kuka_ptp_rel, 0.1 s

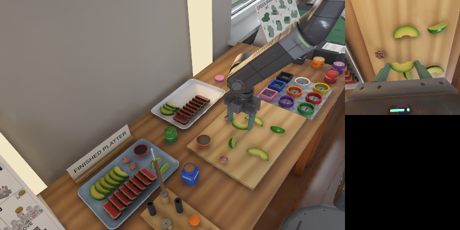R joints -14 40 97 1 43 108, 511 49 64, 0 2 -100, -100 8 0, 69. Torso joints 465. Base. Camera 245 641 693, 53 -52 -67, -77 -63 -12

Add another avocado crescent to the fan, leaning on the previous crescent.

PTP_REL {A1 1.74, A2 1.99, A3 -4.93, A4 2.79, A5 2.55, A6 -3.39}
GRIP(67.2)
